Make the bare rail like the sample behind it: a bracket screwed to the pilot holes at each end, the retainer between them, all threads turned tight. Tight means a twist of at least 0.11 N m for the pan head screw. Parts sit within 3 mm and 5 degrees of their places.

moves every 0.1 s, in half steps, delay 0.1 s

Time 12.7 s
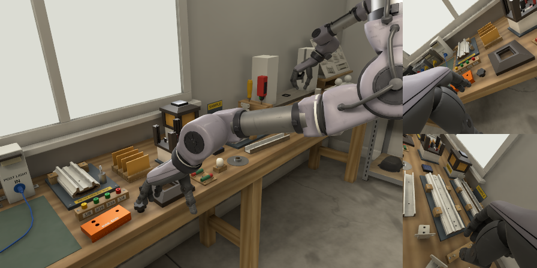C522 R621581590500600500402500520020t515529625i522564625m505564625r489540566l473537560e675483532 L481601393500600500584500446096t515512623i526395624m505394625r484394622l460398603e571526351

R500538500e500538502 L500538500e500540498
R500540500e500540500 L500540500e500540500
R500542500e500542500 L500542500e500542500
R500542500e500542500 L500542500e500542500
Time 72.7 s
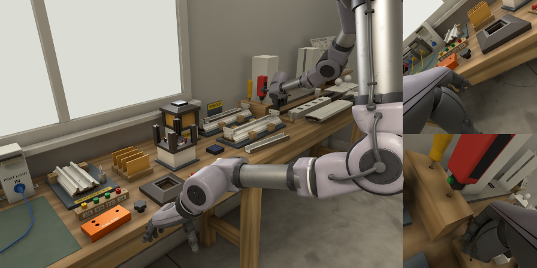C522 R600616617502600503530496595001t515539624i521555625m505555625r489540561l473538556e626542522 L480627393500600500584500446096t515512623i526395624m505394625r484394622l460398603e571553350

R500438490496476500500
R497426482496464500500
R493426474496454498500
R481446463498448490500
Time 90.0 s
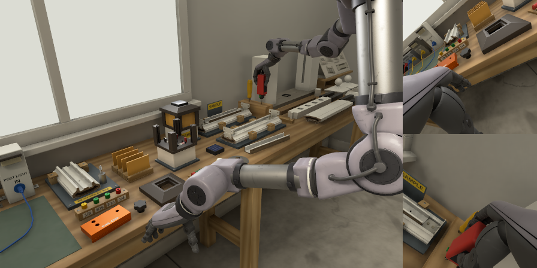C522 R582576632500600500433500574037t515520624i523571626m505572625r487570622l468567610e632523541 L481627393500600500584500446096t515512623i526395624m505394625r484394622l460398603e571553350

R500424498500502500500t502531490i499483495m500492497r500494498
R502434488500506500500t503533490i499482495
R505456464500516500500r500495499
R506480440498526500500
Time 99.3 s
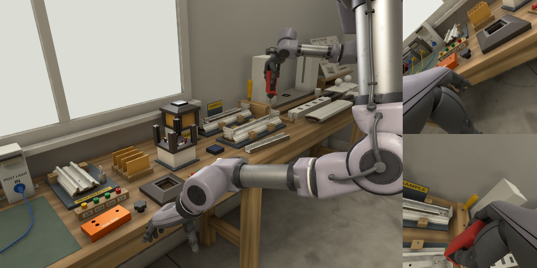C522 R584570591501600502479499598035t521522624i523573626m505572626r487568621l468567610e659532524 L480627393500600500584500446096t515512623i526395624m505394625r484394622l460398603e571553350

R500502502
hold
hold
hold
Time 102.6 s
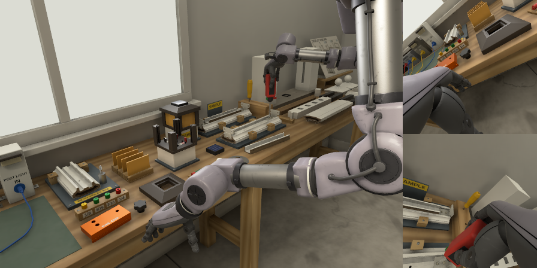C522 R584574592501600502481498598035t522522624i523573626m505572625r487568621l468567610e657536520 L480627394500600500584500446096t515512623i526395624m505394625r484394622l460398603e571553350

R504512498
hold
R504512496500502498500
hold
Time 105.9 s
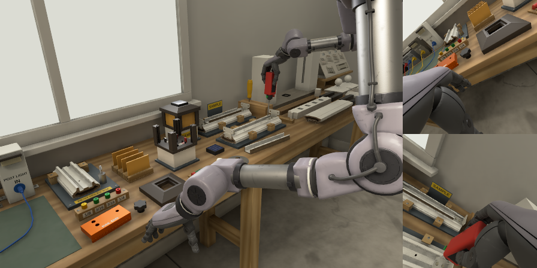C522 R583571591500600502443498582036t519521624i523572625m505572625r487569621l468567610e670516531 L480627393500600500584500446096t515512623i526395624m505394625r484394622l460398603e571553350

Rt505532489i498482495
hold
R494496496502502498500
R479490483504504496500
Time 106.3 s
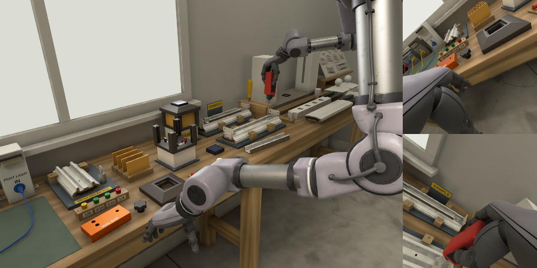C522 R583571591500600502444498583035t523522624i523573626m505572625r487568621l468567610e670517530 L481628393500600500584500446096t515512623i526395624m505394625r484394622l460398603e571553350

R460486461506506496500
R440484442506500494500t503531489i498480495
R425488429504492494500
R415492425502482498500
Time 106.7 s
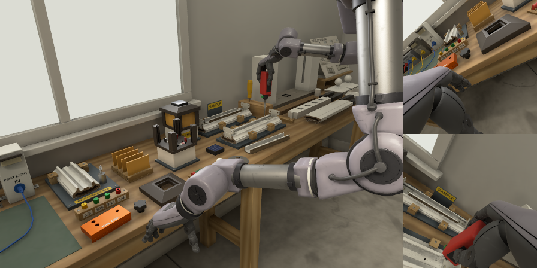C522 R572568580504600506443497582035t525522624i523573626m505571625r487567621l468567610e655538518 L481627393500600500584500446096t515512623i526395624m505394625r484394622l460398603e571553350

R413498423500476500500
R415500423500474500500
R415500421500472500500
R415500423500472500500
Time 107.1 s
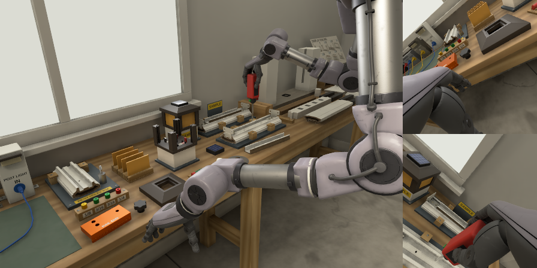C522 R552568561503600507427497569035t526522624i523573626m505571625r487566621l468567610e631553500 L480627393500600500584500446096t515512623i526395624m505394625r484394622l460398603e571553350

R417500427500474500500
R423500433498476500500
R438502442498480500500
R456504460
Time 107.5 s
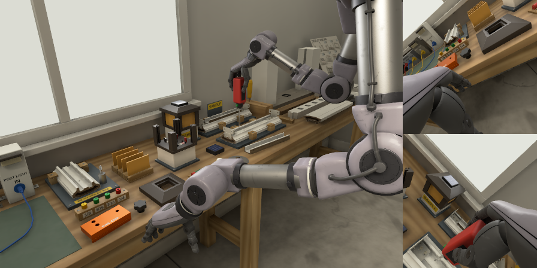C522 R538569549502600507418498557035t526522624i523573626m505571625r487566621l468567610e611556484 L480627393500600500584500446096t515512623i526395624m505394625r484394622l460398603e571553350

R471504475
R488502488
hold
R502498502
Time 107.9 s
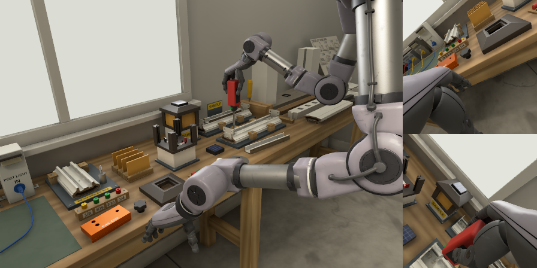C522 R534570545502600507417498556035t526522624i523573626m505571625r487566621l468567610e607555479 L480627393500600500584500446096t515512623i526395624m505394625r484394622l460398603e571553350

hold
Rt501530490r500497499
hold
R500500502502498500500
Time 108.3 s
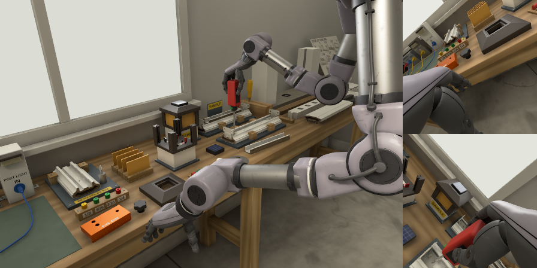C522 R534570546502600507417498556035t527522624i523573626m505571625r488566620l468567610e607555479 L480627393500600500584500446096t515512623i526395624m505394625r484394622l460398603e571553350

R500502504
R500502504500500502500
R502502504
hold
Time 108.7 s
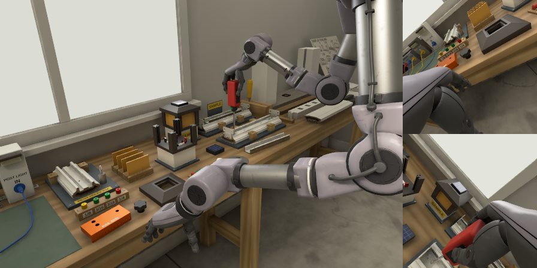C522 R535570546501600507417497556035t527522624i523573626m505571625r488565620l468567610e608556480 L480627393500600500584500446096t515512623i526395624m505394625r484394622l460398603e571553350

hold
hold
R498500500
R498506498
R498512496
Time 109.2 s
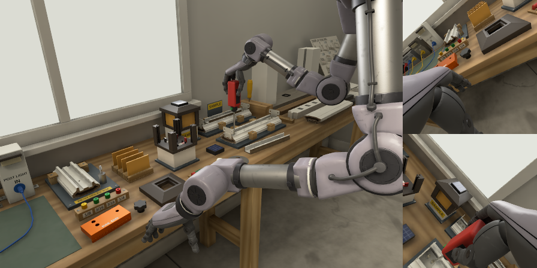C522 R535571546501600507417496556035t527522624i523573626m505571625r488565620l468567610e608556480 L481627393500600500584500446096t515512623i526395624m505394625r484394622l460398603e571553350

R498514498
R500516500
R500518500
hold
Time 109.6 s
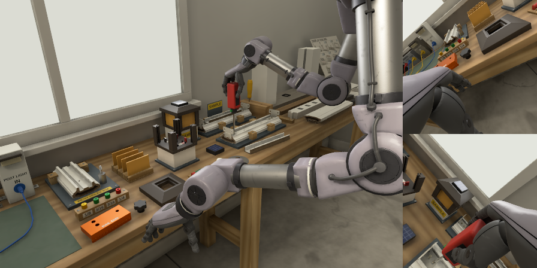C522 R534573546500600508417496556034t527523623i523574626m505570625r488565620l468567610e609556479 L480627394500600500584500446096t515512623i526395624m505394625r484394622l460398603e571552350

R504514496
hold
R504512498
hold
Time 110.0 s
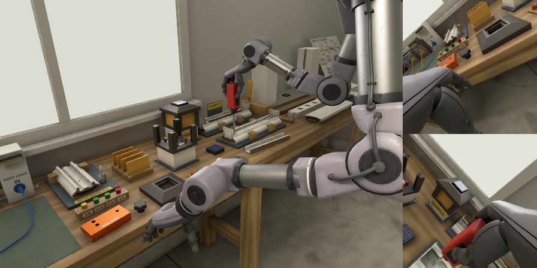C522 R534573546500600507417496556034t528523623i523574626m505570625r488565620l468567610e609556479 L480628394500600500584500446096t515512623i526395624m505394625r484394622l460398603e571553350

hold
hold
R504512498500502498500
hold
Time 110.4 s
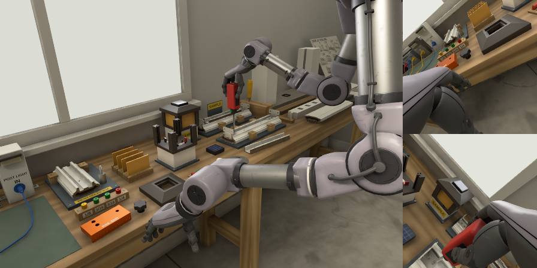C522 R534573546500600507417496556034t528523623i523574626m505570625r488565620l468567610e609556479 L480627393500600500584500446096t515512623i526395624m505394625r484394622l460398603e571553350

hold
Rt498529491i498479494m500494498
R502512498
hold
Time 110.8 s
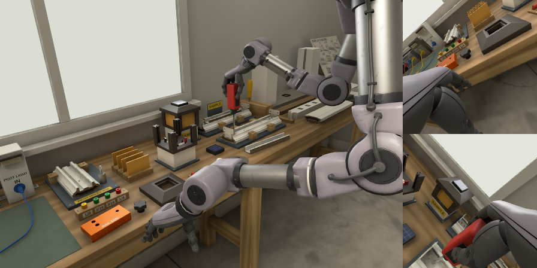C522 R534574546500600507417496556034t527523623i523574626m505571625r488565620l468567610e609556478 L480627393500600500584500446096t515512623i526395624m505394625r484394622l460398603e571553350

R504512498
hold
R504512498500502500500
hold
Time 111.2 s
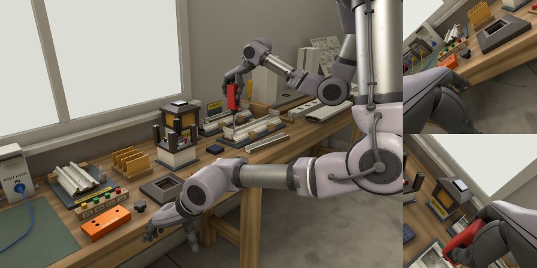C522 R534574546500600507417496556034t527523623i523574626m505571625r488565620l468567610e609556478 L480627393500600500584500446096t515512623i526395624m505394625r484394622l460398603e571553350

hold
hold
R502512500
hold
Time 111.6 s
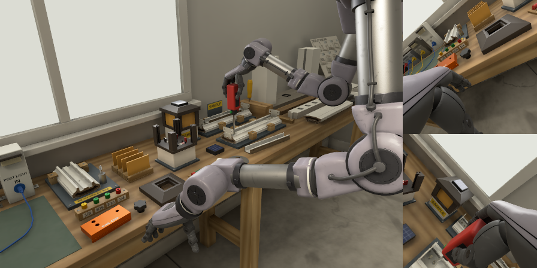C522 R534574546500600507418496557034t527523623i523574626m505571625r488565620l468567610e609556478 L480627393500600500584500446096t515512623i526395624m505394625r484394622l460398603e571553350

R504512498
R504512498
hold
hold
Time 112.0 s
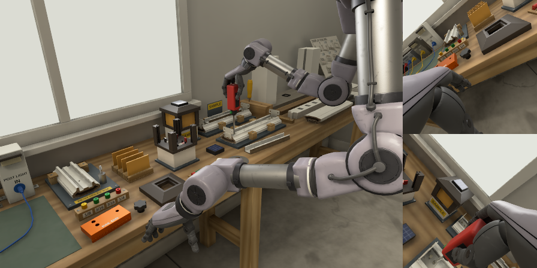C522 R534575546500600507418496557034t527523623i523574626m505571625r488565620l468567610e609556478 L480627393500600500584500446096t515512623i526395624m505394625r484394622l460398603e571553350

R502512498500502498500
hold
R502512498
hold
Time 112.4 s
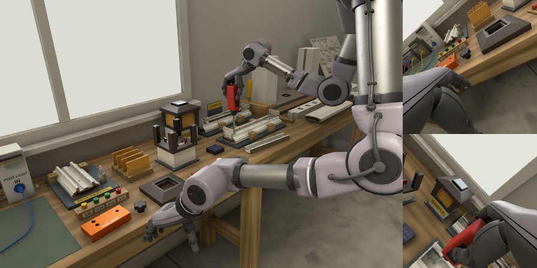C522 R534575546501600507418496558034t527523623i523574626m505571625r488565620l468567610e609556478 L480627393500600500584500446096t515512623i526395624m505394625r484394622l460398603e571553350

R504512498
hold
Rt497529491r500497499
hold
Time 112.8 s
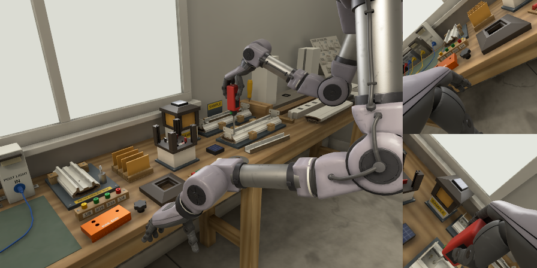C522 R534575546501600507418496557035t525522624i523573626m505571625r487566620l468567610e609556478 L480627393500600500584500446096t515512623i526395624m505394625r484394622l460398603e571553350

R504512500500502500500
R504512500t504530490i498481495m500492498
R502498500500500500500
Rt511532489i498484496r500494498
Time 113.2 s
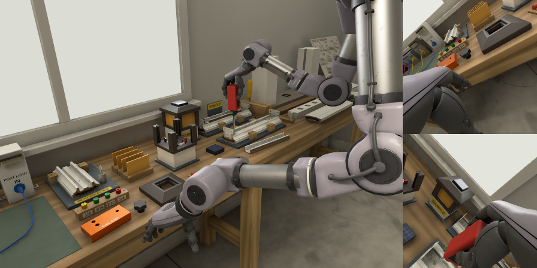C522 R534575546500600507418496557036t517521624i523571625m505573625r487570621l468567610e609556478 L480627393500600500584500446096t515512623i526395624m505394625r484394622l460398603e571553350

Rt513533489r500493498
R500500500
R500500500
R500498500500496500500
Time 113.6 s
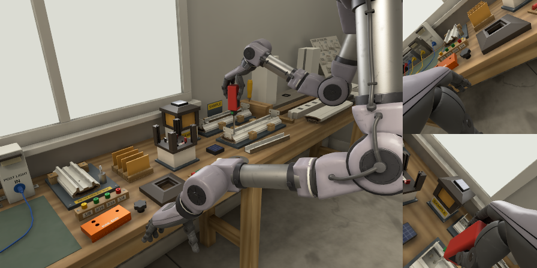C522 R534575546501600507416497555036t519521624i523572625m505573625r487570621l468567610e609556479 L481627393500600500584500446096t515512623i526395624m505394625r484394622l460398603e571553350

R500496498500482500500
R500492498500472502500
R500490498500468502500t510532489i498482495m499491497r500494498
R500488500502468502500
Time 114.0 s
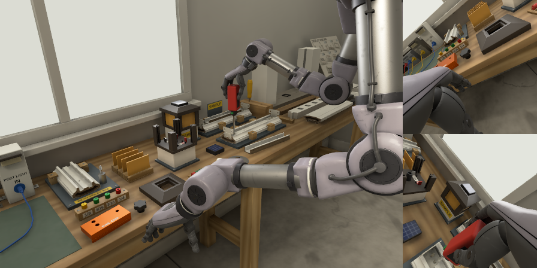C522 R534575545499600507407497537035t526523624i523574626m505572625r487567620l468567610e613556485 L481627393500600500584500446096t515512623i526395624m505394625r484394622l460398603e571553350

R500484500502472502500t505530489i498479494m499491497r500496499
R500480500500478502500
R498480502498486500500t500528490m499494498
R500490502498492500500t497528491i498478494m499495498r500501501
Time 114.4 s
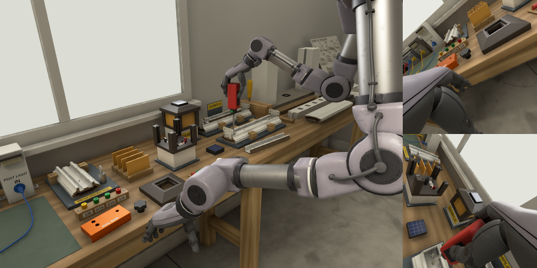C522 R534572545498600507402496521033t532524623i523574626m505569625r488563619l468567610e616555491 L480627393500600500584500446096t515512623i526395624m505394625r484394622l460398603e571553350

R500490500
R502492500t496528491
hold
hold
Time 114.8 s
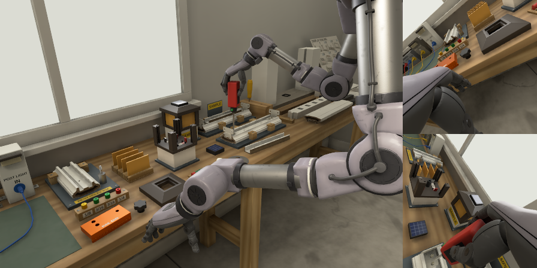C522 R534571545497600507402496519033t531523624i523574626m505570625r488564620l468567610e616555492 L480627393500600500584500446096t515512623i526395624m505394625r484394622l460398603e571553350

Rt496528491r500499500
hold
R496496498500506498500
R492494496502520498500
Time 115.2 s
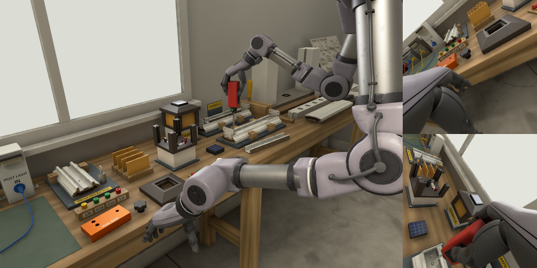C522 R534570545498600507403497523034t529523624i523574626m505570625r488565620l468567610e615555491 L481628393500600500584500446096t515512623i526395624m505394625r484394622l460398603e571553350

R488494492502532500500
R490494492502536500500
R490494494502534500500
R490492494502534498500
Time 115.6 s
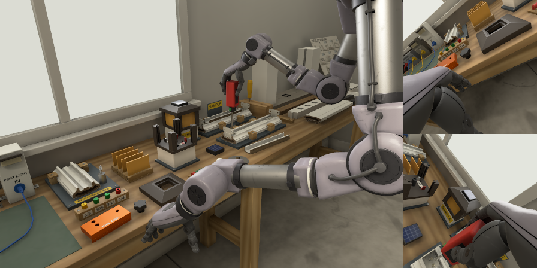C522 R532570544500600508410496544034t529523624i523574626m505570625r488565620l468567610e607555481 L481627393500600500584500446096t515512623i526395624m505394625r484394622l460398603e571553350

R492494494500526498500t496529491i498479494r500498500
R496496498500512500500
hold
R500498502
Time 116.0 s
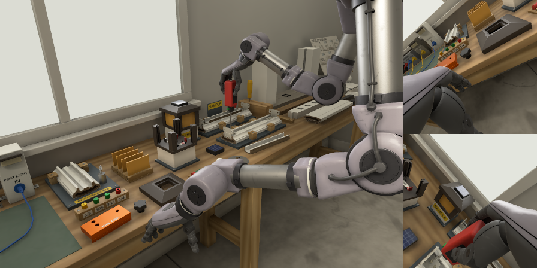C522 R531569544501600508416497554035t527522624i523573626m505571625r488565621l468567610e603555476 L481628393500600500584500446096t515512623i526395624m505394625r484394622l460398603e571553350

Rt499530490r500496499
hold
hold
R500500500
R498502498500500498500
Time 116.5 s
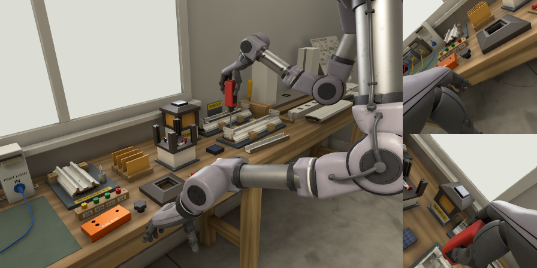C522 R531569544501600508416497554035t527522624i523573626m505571625r488565621l468567610e603555476 L481627393500600500584500446096t515512623i526395624m505394625r484394622l460398603e571553350

R498504498
R496502498500500498500
hold
hold
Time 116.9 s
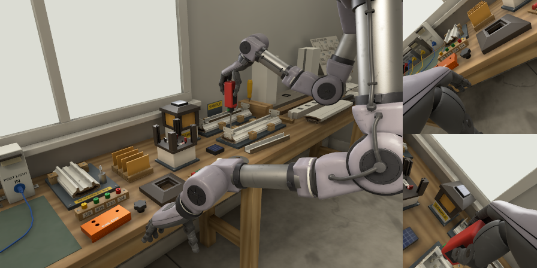C522 R531570543503600508416498554035t527522624i523573626m505571625r488565621l468567610e602555476 L481627393500600500584500446096t515512623i526395624m505394625r484394622l460398603e571553350

hold
R502502502
R502508500
R502512500
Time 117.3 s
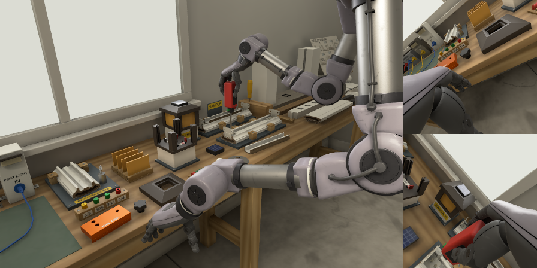C522 R531571543503600508416498554035t527522624i523573626m505571625r488565621l468567610e603555476 L480627393500600500584500446096t515512623i526395624m505394625r484394622l460398603e571553350

R502516500
R500518500
R502520498
hold
